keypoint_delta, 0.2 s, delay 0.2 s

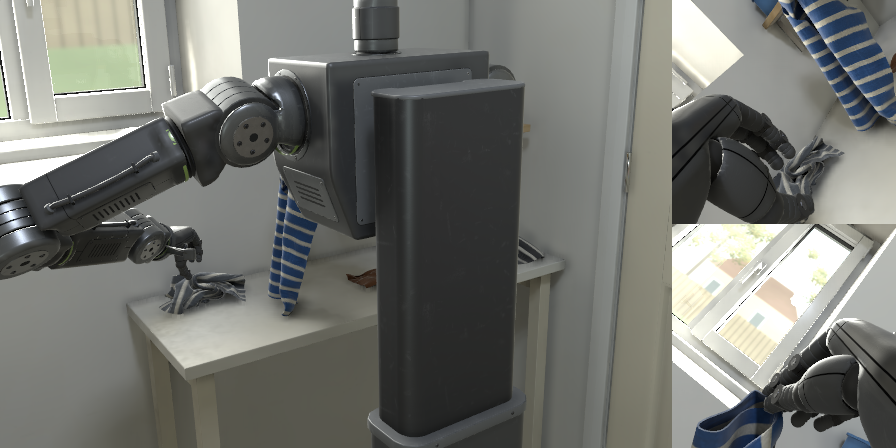R -102 258 1465, -65 53 54, -41 -85 34, 0, tips 13 37 105, 19 43 106, 3 43 106, -11 38 102, -23 39 91. L -281 447 1260, 10 88 46, -19 47 -86, 30, tips 12 -18 105, 18 -61 105, 3 -60 106, -11 -61 102, -23 -63 92. Base. Camera 1420, -1 29 96, 100 3 0

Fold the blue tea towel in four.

R500500500t502526489i497486494m500493496r500500500l500500500 L500500500501498504499502496t500500500i500501500m500500500r500500500l500500500 B500500500
